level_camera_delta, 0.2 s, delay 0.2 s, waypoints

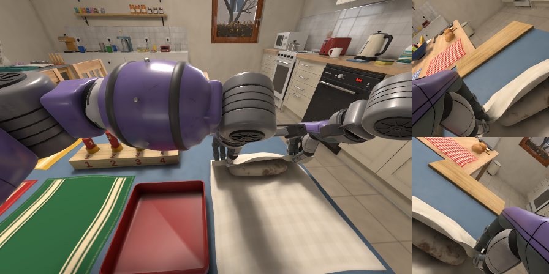R 246 269 289, 1 100 3, -7 -3 100, 0, tips 16 42 122, 21 56 125, 4 55 124, -12 54 122. L 59 269 277, -1 100 2, 7 2 -100, 0, tips 14 -37 125, 19 -50 125, 5 -51 125, -13 -49 122. Base. Camera 333, 0 57 82, 100 0 0

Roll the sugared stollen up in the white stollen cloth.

R501505490498500500536t500478503i500516501m500517502r500519500 L501504491500500499537t501517500i502477499m500478500r501480500 B500500500
